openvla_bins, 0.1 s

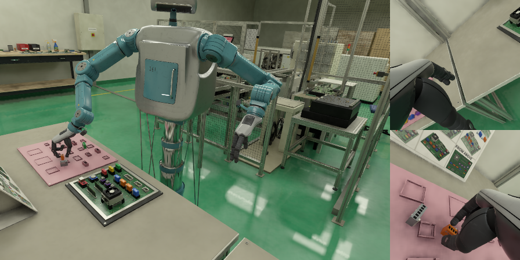R -649 123 1172, -12 93 36, -93 2 -36, 12, tips 15 28 125, 15 66 125, 6 43 74. L 164 79 870, -6 92 38, 52 -29 80, 96, tips 15 12 123, 21 -106 124, 4 -106 125. Base. Camera 622, 6 -92 -38

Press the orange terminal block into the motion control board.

128 128 128 128 128 128 28 128 130 128 128 128 128 128 128 128 128 128 128 128 128 128 255 128 128 128 128 128 128 128 128 128 128 128 128
